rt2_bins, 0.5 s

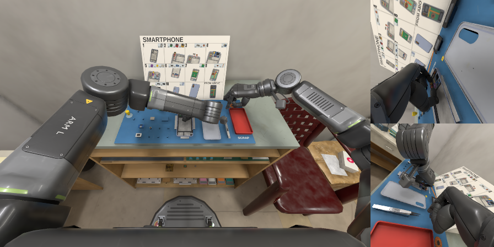R 505 -195 75, 9 33 -94, 25 91 34, 0, tips 21 45 80, 17 47 124, 6 44 75, -10 40 66, -23 39 60. L 509 11 17, 10 57 -81, -99 2 -11, 8, tips 17 -31 107, 18 -64 108, 7 -44 73, -10 -40 64, -22 -40 58. Base. Head 0 50. Camera 90 -3 495, 61 0 -79, 0 -100 0

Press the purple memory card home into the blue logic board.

0 129 186 128 128 128 128 255 128 128 128 128 128 128 128 128 128 128 128 128 128 128 128 126 139 158 115 136 109 236 128 128 128 128 129 128 128 128 128 128 128 129 128 129 130 128 128 128 128 128
